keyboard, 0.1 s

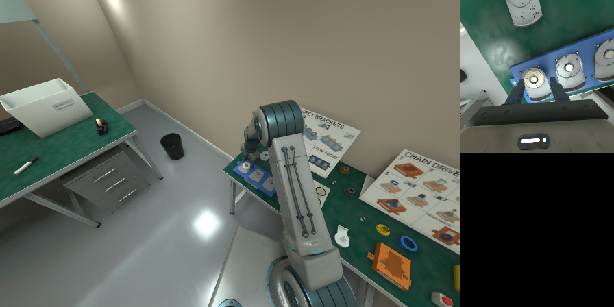R 104 709 532, 0 100 0, 56 0 -83, 53. Base. Camera 768, 0 76 65, 100 0 0

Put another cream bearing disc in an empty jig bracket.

> d19 r3 s11 q1 z7
